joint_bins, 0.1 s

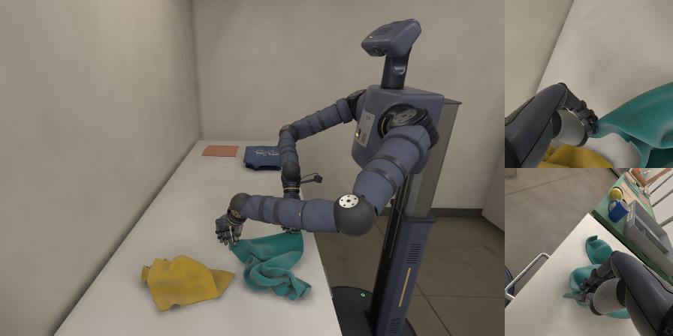R joints 63 13 -97 100 63 -45 -3, 356 127 890, 0 0 -100, -4 100 0, 0, tips 16 34 124, 22 48 125, 3 47 125, -13 47 122, -28 49 109. L joints 56 45 -73 81 89 -46 -36, 576 191 888, 0 0 -100, -50 87 0, 0, tips 15 -34 124, 21 -49 125, 5 -48 125, -13 -47 122, -27 -49 109. Torso joints 789. Base. Camera 479 995 1487, 4 -93 -38, -100 -4 0

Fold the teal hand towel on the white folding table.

128 128 128 128 128 128 128 0 128 128 128 128 128 128 128 128 128 128 128 128 128 128 128 128 128 128 128 128 128 128 0 128 128 128 128 128 128 128 128 128 128 128 128 128 128 128 135 128 128 128
